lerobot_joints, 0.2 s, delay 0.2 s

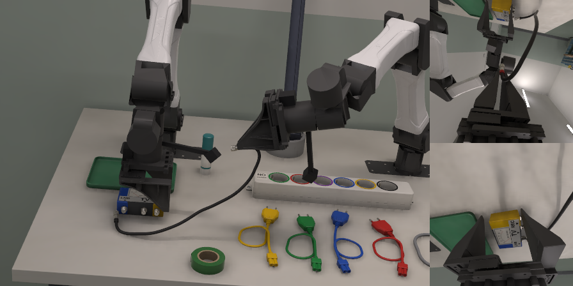R joints -4 6 120 55 90 86, 335 -273 29, -2 0 -100, 100 1 -2, 75. L joints 38 29 79 14 31 -27, 395 -133 189, -18 -94 -28, 98 -18 -2, 8. Camera 1625 -232 762, -91 3 -42, 0 100 8
{"right_j1.pos": -3.6, "right_j2.pos": 5.7, "right_j3.pos": 120.1, "right_j4.pos": 55.1, "right_j5.pos": 90.0, "right_j6.pos": 85.9, "right_grip.pos": 100, "left_j1.pos": 38.0, "left_j2.pos": 29.0, "left_j3.pos": 78.7, "left_j4.pos": 14.4, "left_j5.pos": 31.5, "left_j6.pos": -27.1, "left_grip.pos": 11}

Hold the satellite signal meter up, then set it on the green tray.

{"right_j1.pos": -3.6, "right_j2.pos": 6.3, "right_j3.pos": 120.9, "right_j4.pos": 52.8, "right_j5.pos": 90.2, "right_j6.pos": 85.9, "right_grip.pos": 100, "left_j1.pos": 38.0, "left_j2.pos": 29.0, "left_j3.pos": 78.7, "left_j4.pos": 14.4, "left_j5.pos": 31.5, "left_j6.pos": -27.1, "left_grip.pos": 0}
